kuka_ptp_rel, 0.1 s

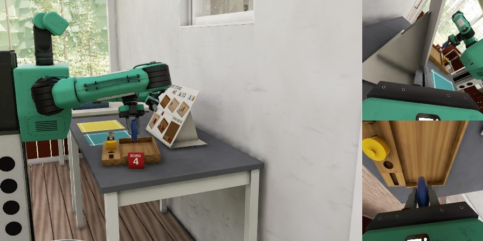R joints 100 14 -102 118 97 -100 8, 412 -50 128, 3 -38 -92, 100 7 1, 27. L joints 60 54 -56 46 144 -105 -69, 631 460 119, -8 -96 -26, -86 -6 50, 3. Torso joints 574. Base. Camera 155 -1697 546, 27 94 -22, 96 -28 -1

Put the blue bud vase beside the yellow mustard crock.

R: PTP_REL {A1 -0.49, A2 -1.74, A3 0.36, A4 1.71, A5 1.31, A6 0.57, A7 5.57}
R: GRIP(0.0)
L: PTP_REL {A1 -0.03, A2 -0.04, A3 -0.02, A4 -0.08, A5 -0.02, A6 -0.01, A7 -0.07}
L: GRIP(0.0)
